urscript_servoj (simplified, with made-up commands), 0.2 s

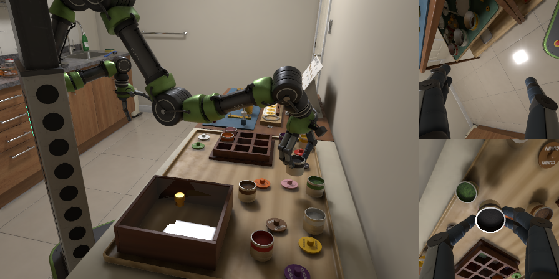R joints 58 26 87 31 -87 132, 429 -679 117, 0 0 -100, -100 8 0, 42, tips 0 -29 144, 12 30 146, -12 31 146. L joints -1 -35 139 0 -109 1, 308 218 56, 57 0 -82, -82 0 -57, 126, tips 0 75 145, 12 -74 147, -12 -74 147. Torso joints 642. Base. Camera -215 -1165 510, 52 75 -40, 82 -57 1
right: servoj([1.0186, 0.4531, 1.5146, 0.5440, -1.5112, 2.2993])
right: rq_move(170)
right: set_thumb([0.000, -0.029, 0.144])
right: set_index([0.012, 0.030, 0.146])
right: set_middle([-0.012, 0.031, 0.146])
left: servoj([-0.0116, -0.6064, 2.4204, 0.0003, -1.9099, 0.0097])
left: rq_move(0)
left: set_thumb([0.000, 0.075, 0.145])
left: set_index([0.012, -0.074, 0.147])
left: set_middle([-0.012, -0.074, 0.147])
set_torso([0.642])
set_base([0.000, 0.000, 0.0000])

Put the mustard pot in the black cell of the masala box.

right: servoj([0.9133, 0.3698, 1.6643, 0.5417, -1.5765, 2.3388])
right: rq_move(201)
right: set_thumb([0.000, -0.013, 0.140])
right: set_index([0.012, 0.018, 0.143])
right: set_middle([-0.012, 0.018, 0.143])
set_base([0.000, 0.000, 0.0001])
